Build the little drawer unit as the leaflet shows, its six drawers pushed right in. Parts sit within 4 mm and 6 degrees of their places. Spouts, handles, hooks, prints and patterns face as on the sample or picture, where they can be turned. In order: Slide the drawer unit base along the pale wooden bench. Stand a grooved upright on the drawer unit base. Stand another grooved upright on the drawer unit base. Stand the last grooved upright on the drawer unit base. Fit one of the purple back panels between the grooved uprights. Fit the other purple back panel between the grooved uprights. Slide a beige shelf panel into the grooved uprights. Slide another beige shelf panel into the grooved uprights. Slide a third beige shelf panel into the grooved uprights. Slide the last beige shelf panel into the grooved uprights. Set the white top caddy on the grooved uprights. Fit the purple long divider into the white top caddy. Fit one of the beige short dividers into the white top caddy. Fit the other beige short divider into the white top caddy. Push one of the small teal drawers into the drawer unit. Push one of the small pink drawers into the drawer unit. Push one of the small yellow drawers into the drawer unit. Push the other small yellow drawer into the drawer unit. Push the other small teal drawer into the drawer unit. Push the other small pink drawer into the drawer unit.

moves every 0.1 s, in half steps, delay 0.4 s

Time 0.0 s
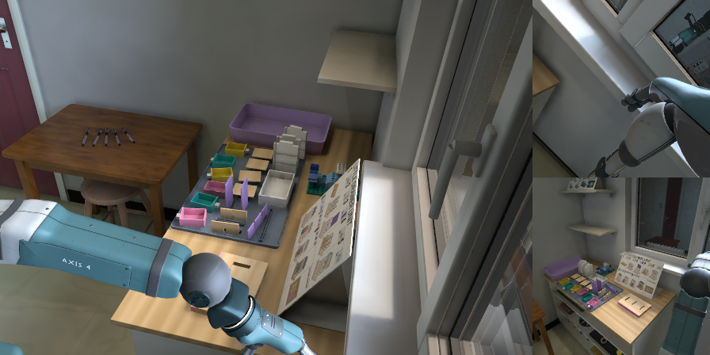C534 R510672362500600499600500491096t515488623i521606624m504606625e393609371

hold
R500496500
R500484500e500484500
R500470500e500468500
R500456500e500458500
R500448500e500458500
R500450500e500458500
R500454500e500458500
R500460500e500458500
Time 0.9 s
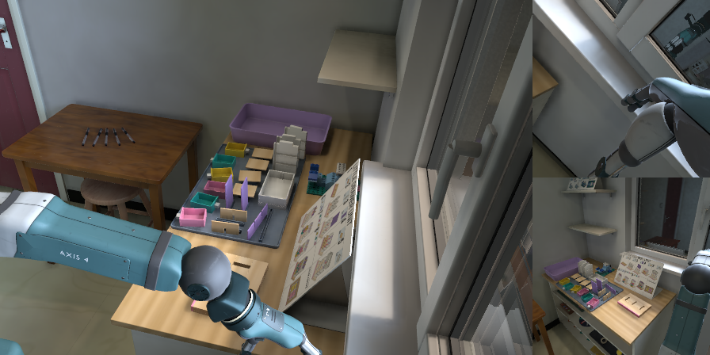C534 R510668362500600499600500491096t515488623i521606624m504606625e393606371

R500460500e500458500
R500460500e500458500
R500458500e500458500
R500460500e500458500
R500462500e500458500
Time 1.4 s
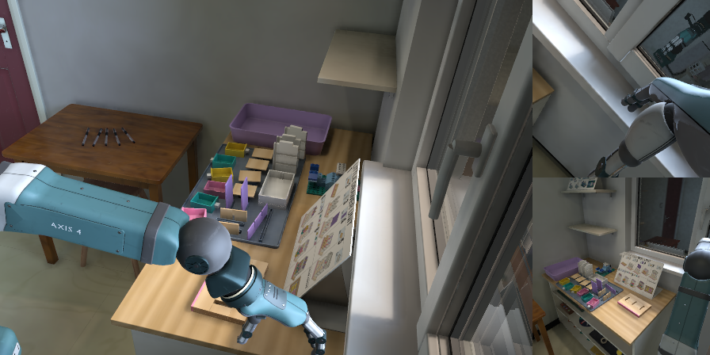C534 R510655362500600499600500491096t515488623i521606624m504606625e393595371

R500470500e500458500
R500484500e500474500
hold
hold
hold
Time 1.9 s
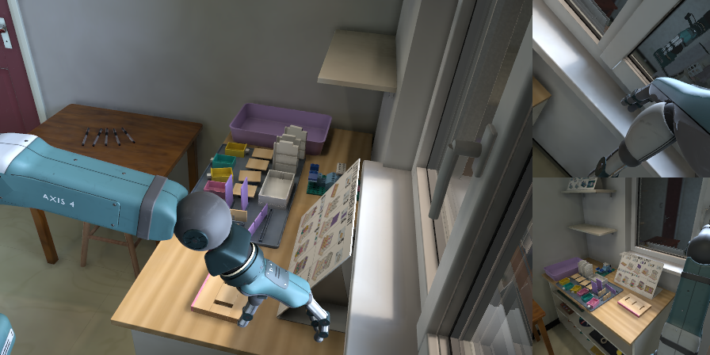C534 R510644362500600499600500491096t515488623i521606624m504606625e393583371

hold
hold
B501500504
B504500513
B508500525
R499500504 B512500537
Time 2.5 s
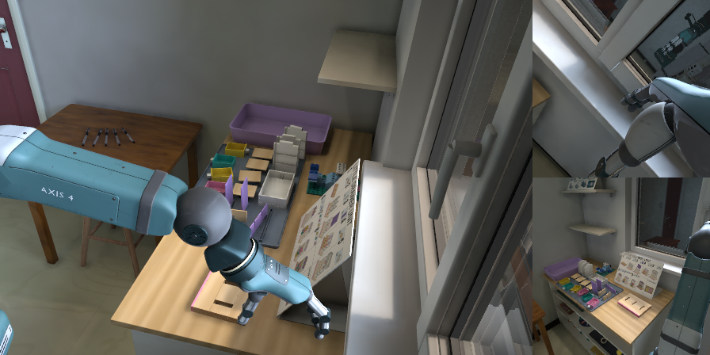C534 R510643362500600499600500491096t515488623i521606624m504606625e393580371

B516501548
B519501557
R499498502 B521501564
B523501570
R499498501 B524502575
